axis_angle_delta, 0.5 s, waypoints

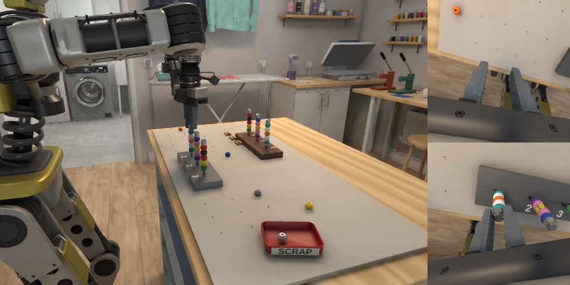R 420 54 957, 0 0 -100, 42 -91 0, 15. L 418 294 1017, 0 0 -100, 9 -100 0, 30. Base. Camera 228 -818 1213, 28 90 -33, 96 -29 0

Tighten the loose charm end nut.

right position: 0.0 0.0 0.0; rotation: 0.00 -0.01 -1.00 68.9; gripper: 0.0
left position: 0.0 0.0 0.0
base: 0.0 0.0 0.0
